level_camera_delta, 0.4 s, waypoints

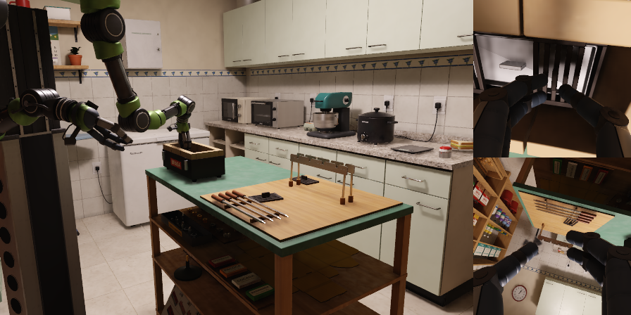R -311 151 981, 75 60 28, -56 34 75, 34, tips 0 -26 146, 12 25 147, -12 25 147. L -273 331 1848, 8 99 -10, -52 12 84, 13, tips 0 16 145, 12 -13 146, -12 -13 147. Base. Camera 440, 0 20 98, 100 2 0

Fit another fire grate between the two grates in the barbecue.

R500500500500500500500t500500500i500500500m500500500 L513424463500505500501t500499500i500499500m500499500 B500500500
